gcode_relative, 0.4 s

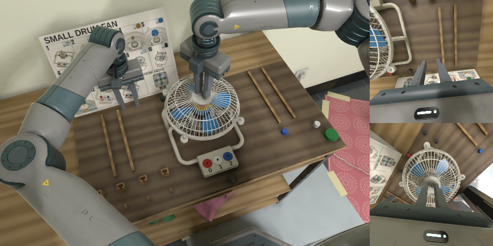R 601 54 209, -1 0 -100, -87 -50 0, 20. L 697 272 122, -4 -1 -100, -1 100 -1, 33. Base. Camera 150 250 849, 49 -15 -86, -33 -94 -2

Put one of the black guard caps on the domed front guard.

T1 G91 G1 X33.1 Y-60.0 Z15.8 A0.9 B0.3 C-2.1 S20.2
T2 G91 G1 X45.0 Y-80.2 Z-36.3 A0.2 B2.3 C6.0 S33.4
